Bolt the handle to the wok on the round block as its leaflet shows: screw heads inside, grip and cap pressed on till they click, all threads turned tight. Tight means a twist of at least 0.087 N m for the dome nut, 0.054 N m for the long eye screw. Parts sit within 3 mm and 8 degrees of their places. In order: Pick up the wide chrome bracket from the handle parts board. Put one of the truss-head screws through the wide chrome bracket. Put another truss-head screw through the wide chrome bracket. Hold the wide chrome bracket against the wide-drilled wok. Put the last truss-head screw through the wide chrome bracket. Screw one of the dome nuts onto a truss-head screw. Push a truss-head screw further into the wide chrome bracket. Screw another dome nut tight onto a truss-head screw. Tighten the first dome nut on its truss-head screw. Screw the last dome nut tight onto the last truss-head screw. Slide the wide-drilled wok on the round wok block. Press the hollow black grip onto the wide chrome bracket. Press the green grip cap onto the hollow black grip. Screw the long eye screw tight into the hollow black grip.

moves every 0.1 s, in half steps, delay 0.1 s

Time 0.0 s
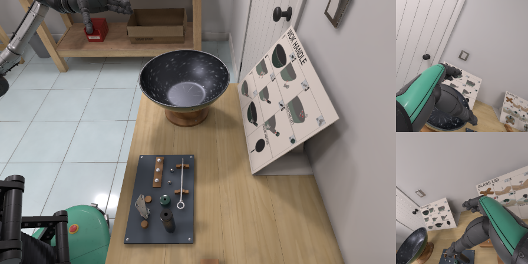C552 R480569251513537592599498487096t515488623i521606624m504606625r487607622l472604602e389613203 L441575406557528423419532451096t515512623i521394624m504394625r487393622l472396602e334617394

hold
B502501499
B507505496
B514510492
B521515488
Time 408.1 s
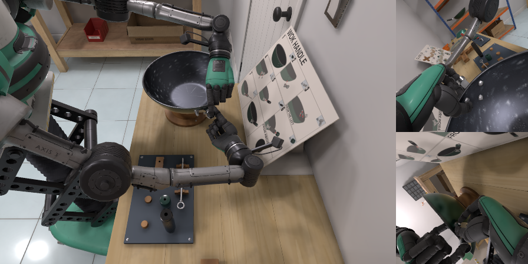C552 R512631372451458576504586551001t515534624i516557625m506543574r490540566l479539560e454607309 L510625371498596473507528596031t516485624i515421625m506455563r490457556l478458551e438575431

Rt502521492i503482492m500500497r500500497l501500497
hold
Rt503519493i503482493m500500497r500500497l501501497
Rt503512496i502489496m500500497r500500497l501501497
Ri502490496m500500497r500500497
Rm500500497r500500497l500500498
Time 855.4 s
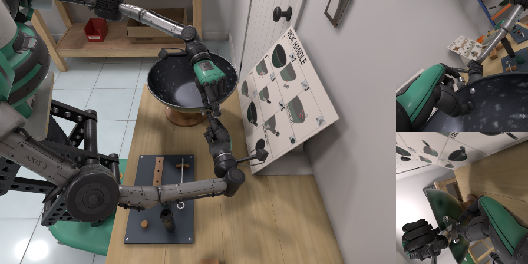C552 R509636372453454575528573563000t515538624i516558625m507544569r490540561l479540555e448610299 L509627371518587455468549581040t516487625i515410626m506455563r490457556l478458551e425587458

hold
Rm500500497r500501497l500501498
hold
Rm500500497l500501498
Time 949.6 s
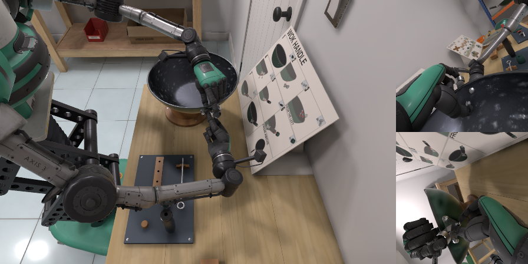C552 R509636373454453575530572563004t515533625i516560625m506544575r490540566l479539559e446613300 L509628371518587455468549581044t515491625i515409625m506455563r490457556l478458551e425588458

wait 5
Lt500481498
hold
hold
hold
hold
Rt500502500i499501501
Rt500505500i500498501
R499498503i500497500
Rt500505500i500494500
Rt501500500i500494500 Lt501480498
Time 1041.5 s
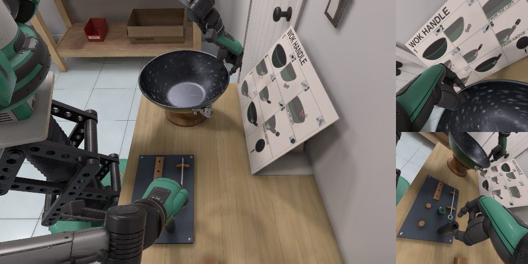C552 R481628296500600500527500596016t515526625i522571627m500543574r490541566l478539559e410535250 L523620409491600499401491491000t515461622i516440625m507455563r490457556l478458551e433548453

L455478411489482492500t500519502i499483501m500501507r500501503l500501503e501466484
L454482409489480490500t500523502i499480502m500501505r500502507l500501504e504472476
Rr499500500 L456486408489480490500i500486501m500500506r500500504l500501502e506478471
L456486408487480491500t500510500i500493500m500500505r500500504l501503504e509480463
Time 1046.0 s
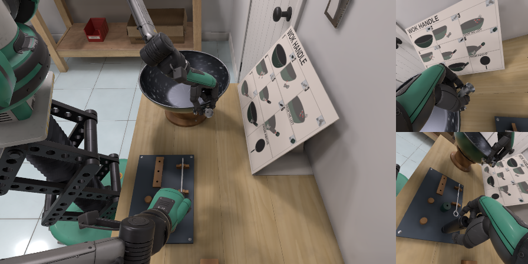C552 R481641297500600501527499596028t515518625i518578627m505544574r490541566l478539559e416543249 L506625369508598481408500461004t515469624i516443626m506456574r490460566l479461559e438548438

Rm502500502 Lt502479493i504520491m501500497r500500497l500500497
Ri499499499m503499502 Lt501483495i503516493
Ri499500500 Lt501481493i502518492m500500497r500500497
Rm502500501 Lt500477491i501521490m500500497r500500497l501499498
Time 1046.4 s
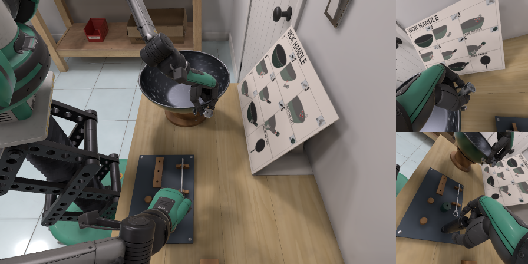C552 R481641297500600500527499596027t515518625i516577626m508543575r490541566l478539559e416543249 L506626369508598481408500461001t517466624i519445625m507456571r490460563l479461557e438548438

Ri499499500m501500501 Lt501474489i503524488m500500497l501499498
Lt502471487i504527485m500500497r500500497l501499498
R498502501 Lt503468485i506530483m500500497r500499497l500500498
Rm499500501 Lt504466483i507533480m500500497l500500498
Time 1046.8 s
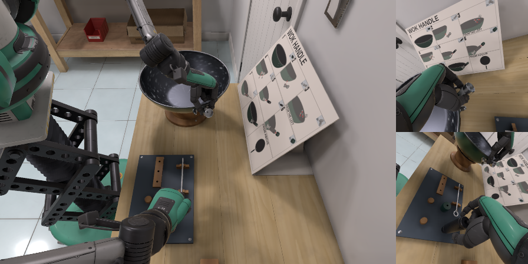C552 R481641297500600501527499596027t515518625i515576626m509543575r490540566l478539559e415543249 L506626369508598481408500461000t516465624i516445625m506456568r490460560l479460554e438548437

Lm500500497r500499497l500500498
Rt500502500i500496500m498500500 Lm500500497l500499498
Rt500505500i500493500m497501500 Lr500499498
Rt500505500i500493500
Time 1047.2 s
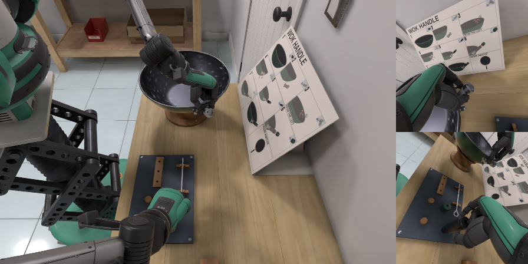C552 R481641297500600501527499596026t515518625i515575626m508543574r490540566l478539559e415543249 L506625369508598481408501461000t516465623i516446625m506456565r490459557l479459552e438548437

Rt500505500i500492500
Rt500505500i500492500m500500501 Lm500499499r499498499
Rt500505500i500492499
Rt500505500i501492499
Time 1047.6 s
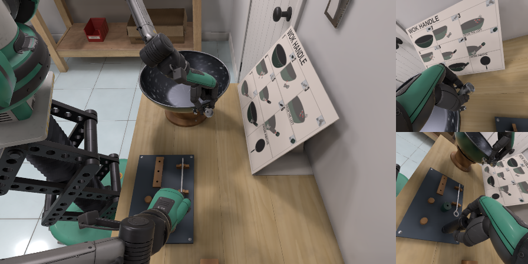C552 R481641297500600500527499596016t515524625i515566626m506544574r490540566l478539559e416543249 L506625369508598481408501461000t516464623i516446625m506456563r490458556l478459551e438548437

Rt500507498i501490497m500501500
Rt501516495i503481494m500500498r500500497l501500498
Rt502526491i504474489m500500497
Ri505474489m500500497r500500497l501501497
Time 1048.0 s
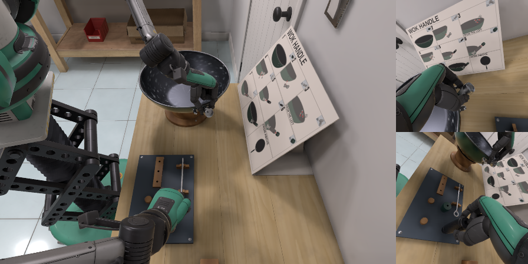C552 R481641297500600501527499596013t515525624i515563626m506544573r490540565l478539559e416543249 L506625369508598481408501461000t516464623i516446625m507455563r489457556l478458551e438548437

Rt503527491m500500497r500500497
Rm500500497l501500498
Rm500500497r500500497l500500498
Rm500500497r500500497l500500498
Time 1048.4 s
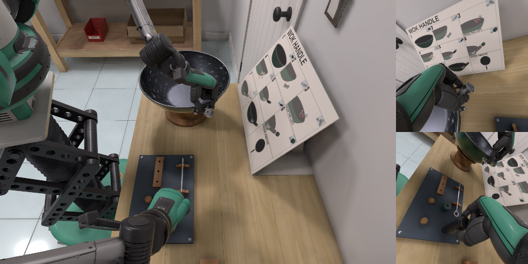C552 R481641297500600501527499596012t515526624i515562626m506544568r490540561l479540555e416543249 L506625369508598482408501461000t516464623i516446625m507455563r489457556l478458551e438548437

hold
R500494500t503526491m500500497r500501497l500501498
R500488500
R500478500
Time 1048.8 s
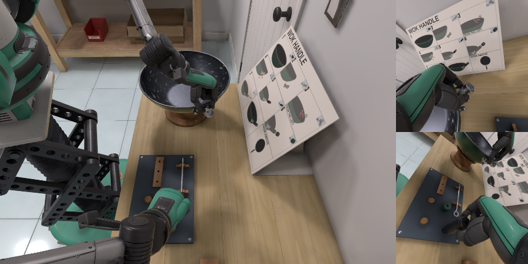C552 R481641297500600500527500596012t515526624i515562626m506544565r490541558l478541553e415543249 L506626369508598482408501461000t516464623i516446625m507455563r489457556l478458551e438548437

R500470500m500501498r500501499l500501498
R498462501
R498456501
R505444506504494500500r499501499
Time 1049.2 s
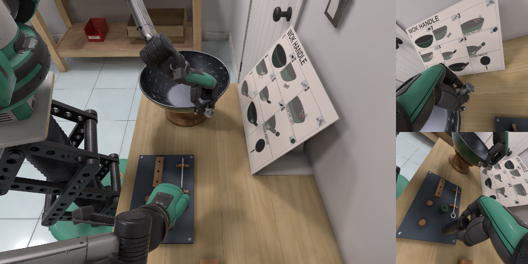C552 R481634297500600500527500596013t515526624i515562626m507545563r490542557l478542551e413540249 L506626369508598482408501461000t516464623i516446625m507455563r489457556l478458551e438548437

R515436513512486501500
R523446520519480502500
R530468526523476502500
R532482529525472501500
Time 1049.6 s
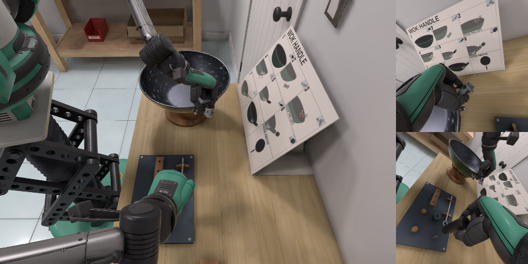C552 R484623300499600510517491598013t515526624i515562626m507545563r490543556l478542551e412540249 L506625369508598481408501461000t516464623i516446625m507455563r489457556l478458551e438548437

R533488531525472501500
R533486531525472501500
R534486530525472501500
R534484530525472501500
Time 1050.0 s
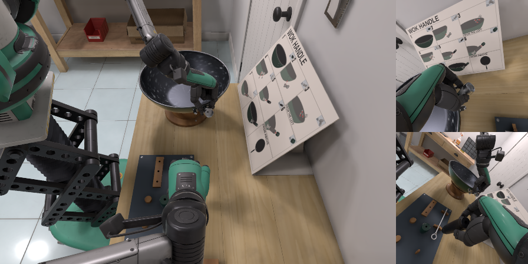C552 R492620308494596529495471595013t515526624i515562626m507545563r490543556l478542551e424557250 L506625369508598482408501461000t516464623i516446625m507455563r489457556l478458551e438548437

R534486530525474501500
R536484534527476505500
R541484538528480509500
R544482541529490515500
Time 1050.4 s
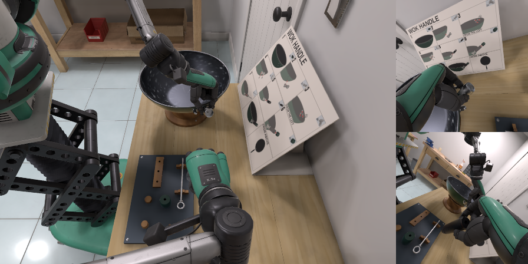C552 R499616315484588545481452586013t515526624i515562626m507545563r490543556l478542551e436573257 L506625369508598482408501461000t516464623i516446625m507455563r489457556l478458551e438548437

R545482543529498519500
R542482542527506525500
R540484541522512527500
R538484537520514528500e528538544
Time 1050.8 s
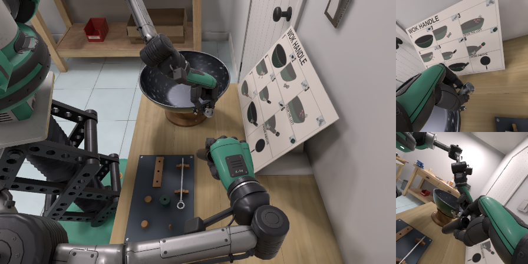C552 R507613323474575560490436576013t515526624i516562626m507545563r490543556l478542551e444581265 L506626369508598482408501461000t516464623i516446625m507455563r489457556l478458551e438548437

R537484535520516528500e523540542
R537486535520516528500e518538542
R537486535519516526500e518534542
R532492538518514523500e512532539
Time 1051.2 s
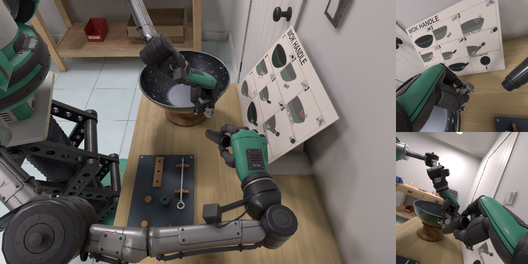C552 R515609331467560573511426566013t515526624i516562626m507545563r490543556l478542551e450589274 L506626369508598482408501461000t516464623i516446625m507455563r489457556l478458551e438548437

R521498539516512519500e504532531 Lt503466483i507532481
R507504537511508513500e497530521
R495510531e491528513
R492512524e491524509
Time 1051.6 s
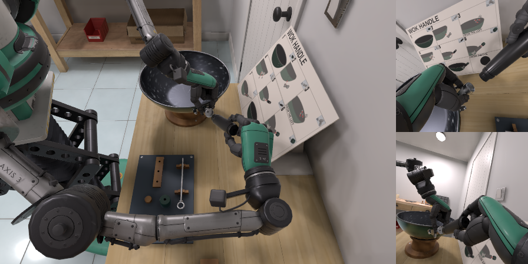C552 R519609339466549580525422558013t515526624i516562626m507545563r490543556l478542551e451595281 L506625369508598482408501461000t516464623i516446625m507455563r489457556l478458551e438548437

R493510517e492518506
R495504509
hold
hold
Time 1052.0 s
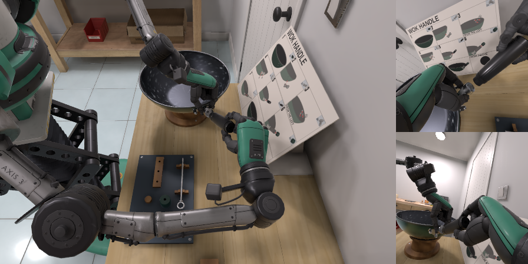C552 R517611342466549580525422558013t515526624i516562626m507545563r490543556l478542551e449599283 L506625369508598481408501461000t516464623i516446625m507455563r489457556l478458551e438548437

R497498504
R496498506
R495500509501498502500t504526491
R494500512
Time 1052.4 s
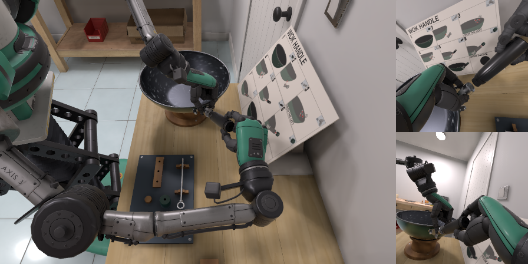C552 R517611343466549580525422558013t515526624i516562626m507545563r490543556l478542551e449599283 L506625369508598482408501461000t516464623i516446625m507455563r489457556l478458551e438548437

R494500512501498502500
R495498509
hold
hold
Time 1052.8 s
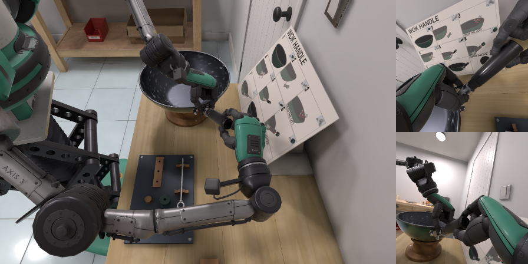C552 R516611345464548580525422558013t516526624i516562626m507545563r490543556l478542551e449600283 L506626369508598481408501461000t516464623i516446625m507455563r489457556l478458551e438548437

hold
R499502503500498500500
R499504503501498502500
R499504503
hold
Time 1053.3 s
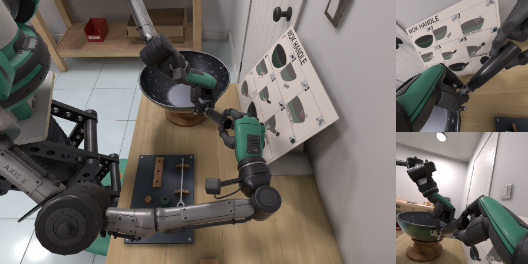C552 R516611345463548580525422558013t516526624i516562626m507545563r490543556l478542551e449600284 L506626369508598481408501461000t516464623i516446625m507455563r489457556l478458551e438548437

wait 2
R499498503
R498500505
R496502506
R496502506
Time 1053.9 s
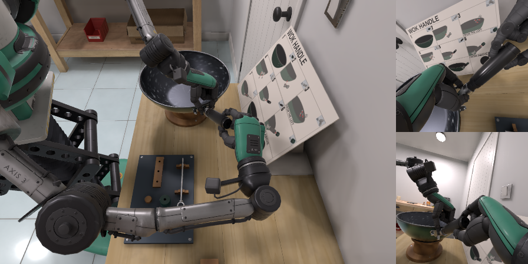C552 R516611346463548580525422558013t516526624i516562626m507545563r490543556l478542551e449600284 L506626369508598482408501461000t516464623i516446625m507455563r489457556l478458551e438548437

R496502506
R496502506
hold
R499500503
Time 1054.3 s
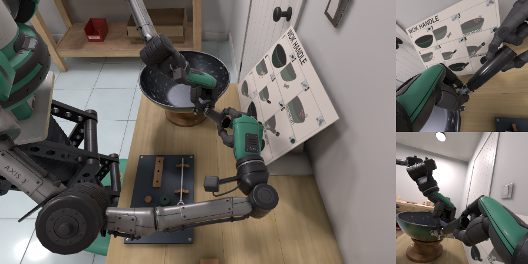C552 R515612347463548580525422558013t516526624i516562626m507545563r490543556l478542551e449601284 L506625369508598482408501461000t516464623i516446625m507455563r489457556l478458551e438548437

hold
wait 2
R496500502
R495502507
R494504512 Lt502466482
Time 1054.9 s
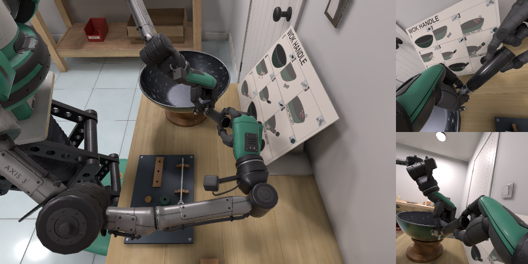C552 R515612348463548580525422558013t516526624i516562626m507545563r490543556l478542551e449601284 L506625369508598482408501461000t516464623i516446625m507455563r489457556l478458551e438548437

R494506512
R494508514
R494508514
R493508517
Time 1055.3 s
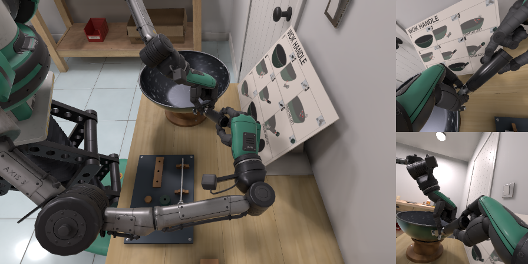C552 R514613349464548580525422558013t516526624i516562626m507545563r490543556l478542551e448602284 L506626369508598482408501461000t515464623i516445625m507455563r489457556l478458551e438548438

R493508517
R492510515
R492510515
R493510517500498500500
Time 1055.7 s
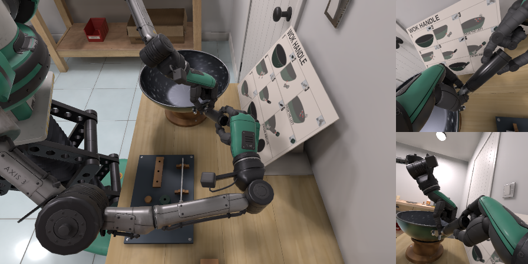C552 R514614350464548580525422558013t516526624i516562625m507545563r490543556l478542551e448602284 L506626369508598482408501461000t515464623i516445625m507455563r489457556l478458551e438548438

R491510518
R491510518t502526492i504474490
R491510518
R490512520
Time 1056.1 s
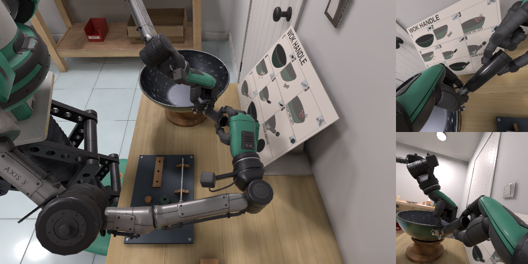C552 R514614350464548580525422558013t516526624i516561625m507545563r490543556l478542551e448602284 L506626369508598482408501461000t515464623i516445625m507455563r489457556l478458551e437548438

Lt505465482i507531482
hold
hold
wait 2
R495502504
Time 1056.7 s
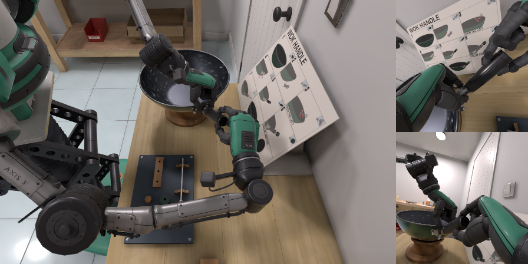C552 R514614350464548580525422558013t517525624i520561626m507545563r490543556l478542551e448602284 L505626369508598482408501461000t515465623i516445625m507455563r489457556l478458551e437548438

R499496494
R501494493
hold
hold
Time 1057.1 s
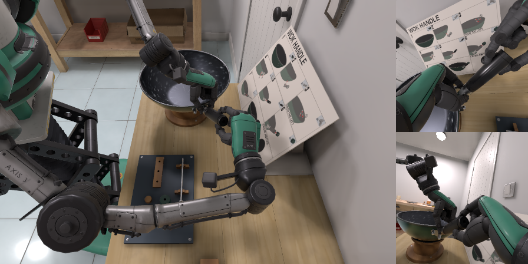C552 R515613349463548580525422558013t517525624i520561626m507545563r490543556l478542551e448602285 L506626369508598482408501461000t515465623i516446625m507455563r489457556l478458551e437548438

hold
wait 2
R498496496
R499496494
R501496493
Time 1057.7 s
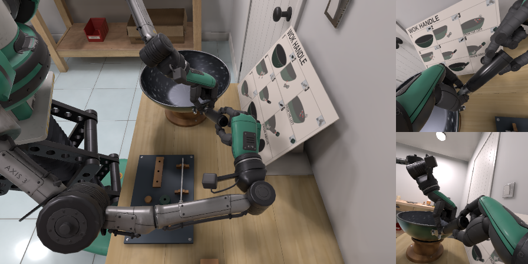C552 R515613349463548580525422558013t517525624i520561626m507545563r490543556l478542551e448602284 L506626369508598482408501461000t515465623i516446625m507455563r489457556l478458551e438548438

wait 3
Rt499514497i499485495
Rt500501500i500499500
Rt500499500i500501500
Rt500499500i501502500
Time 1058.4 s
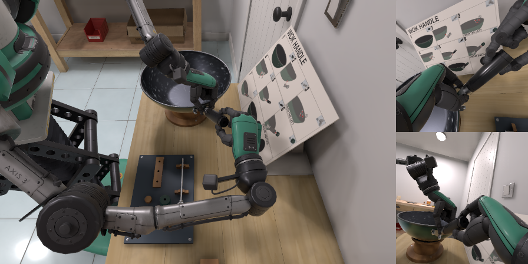C552 R515613348463548580525422558014t517524625i518562627m507545563r490543556l478542551e449602284 L506625368508598481408501461000t516464623i516446625m507455563r489457556l478458551e438548437

Rt500499499i501502499
Rt501498500i501502500
Rt499493499i499510499m500499504r500500503l500499503
Rt498489500i497513500m500500506r500499504
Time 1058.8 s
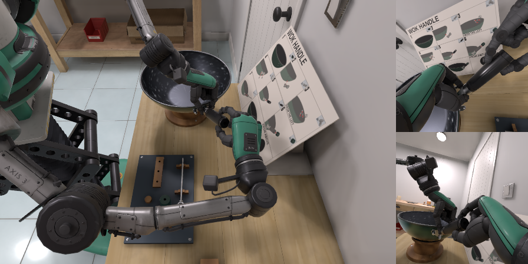C552 R515613348463548580525422558018t517522624i520565626m507545563r490543556l478542551e449601284 L506625368508598482408501461000t516464623i516446625m507455563r489457556l478458551e438548437

Rt498493500i496510499m500500506r500498507l501498506
Rt499499500m500500506l501499503
Rt499504500m500499505r500501503l500500503
Ri499500500m500499504r500500502l500500502
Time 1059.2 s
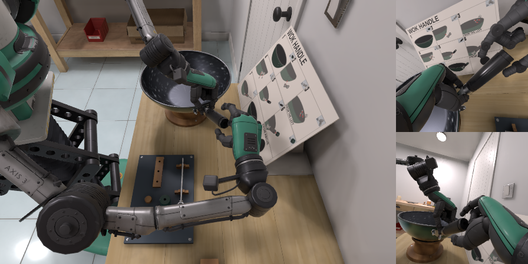C552 R515613348463548580525422558031t516514624i516577625m507544571r490541563l478540556e449601284 L506626368508598482408501461000t516464623i516446625m507455563r489457556l478458551e438548437

Rr500500502
Rr500499503
Rr500500501l501500501
Rr500500501
hold
R502496495t500498500i500502500l500499501
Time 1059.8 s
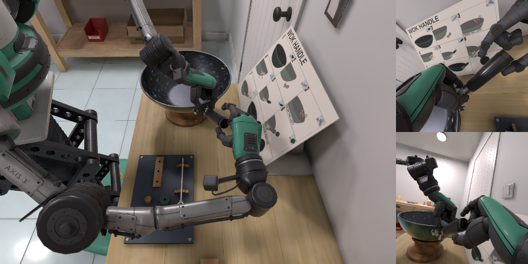C552 R515613348463548580525422558028t515517624i515577625m507543574r490541566l479540559e449601285 L506625368508598482408501461000t516464623i516446625m507455563r489457556l478458551e438548437

R506488484
R509482467497500499500
R507478450496498495500
R488488442489496492500
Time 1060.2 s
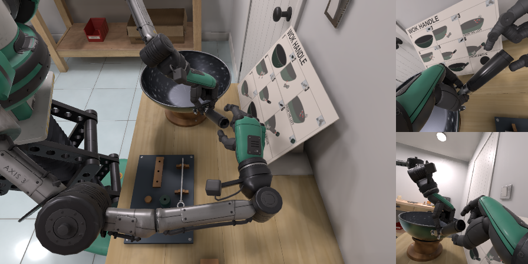C552 R516610342463549579523423559031t515515624i515578625m507543574r490541566l478539559e450599283 L506625368508598482408501461000t516464623i516446625m507455563r489457556l478458551e438548437

R457506438480492485500
R431524440471490481500e449478422
R423528442470488479500e441468418
R420530443470488479500
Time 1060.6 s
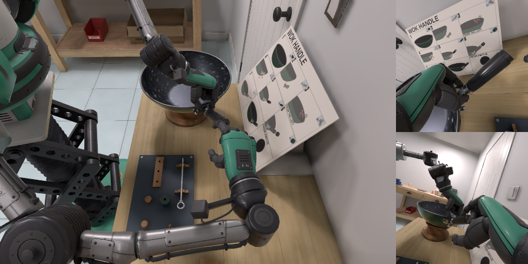C552 R507613330466564569512431571031t515515624i515578625m507543574r490541566l478539559e444596273 L506626368508598482408501461000t516464623i516446625m507455563r489457556l478458551e438548437

R421530442470488479500
R427532449470488479500
R435532458470486479500
R446534470470486479500
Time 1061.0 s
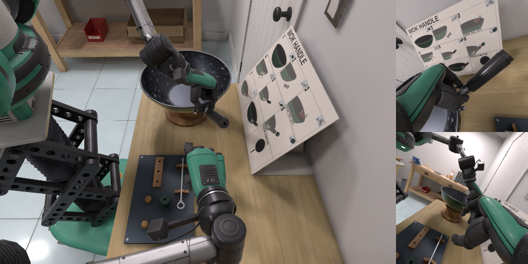C552 R492620318472582550497447585031t515515624i515578625m507543574r490541566l478539559e431586258 L506625368508598482408501461000t516464623i516446625m507455563r489457556l478458551e438548437

R458536482470488479500e481420469
R468540493470488479500
R476540501470488479500
R478540504470488479500
